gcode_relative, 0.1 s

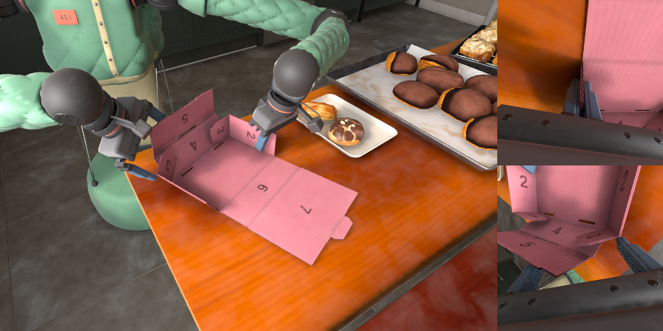R 690 218 826, -31 45 -84, 81 -34 -48, 110. L 650 450 772, -18 -26 -95, 58 -81 11, 5. Base. Camera 1241 319 1270, -72 12 -68, 17 98 -1

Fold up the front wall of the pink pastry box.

T1 G91 G1 X-3.1 Y8.8 Z2.0 A-0.8 B-0.6 C0.1 S110.0
T2 G91 G1 X0.2 Y-0.3 Z0.0 A1.5 B1.2 C0.1 S0.3
